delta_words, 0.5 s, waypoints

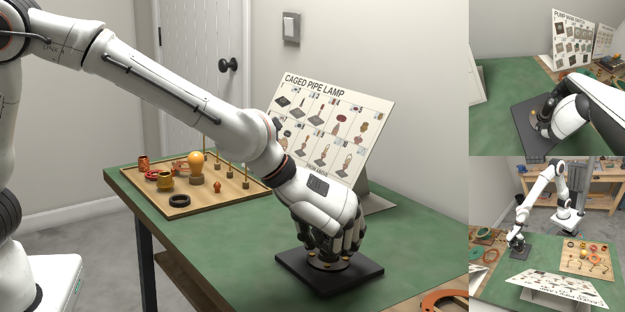R 174 501 863, 11 95 30, 94 0 -35, 30, tips 21 30 177, 21 102 178, 9 61 105, -14 57 93, -31 56 83. Camera 554, 0 35 94, 100 1 0

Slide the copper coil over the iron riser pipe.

R left 1 up 72 away 1 close 3t500504500i500498500m500500500r500500500l500499501
